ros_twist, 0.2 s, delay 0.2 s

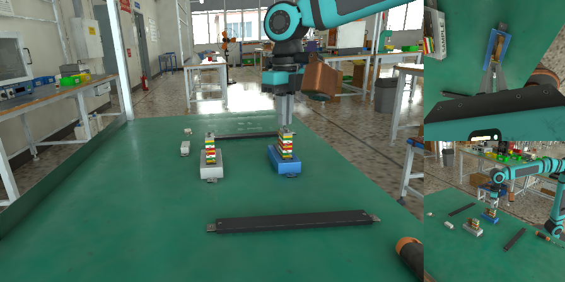R 663 -294 123, 0 0 -100, -77 -64 0, 8. Base. Camera 714 396 314, 18 -93 -33, -98 -17 -6

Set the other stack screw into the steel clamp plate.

twist: {linear: {x: -0.001, y: 0.000, z: -0.016}, angular: {x: 0.00, y: 0.00, z: 0.00}}
gripper: {position: 0.000}
cmd_vel: {linear: {x: 0.000, y: 0.000}, angular: {z: 0.00}}
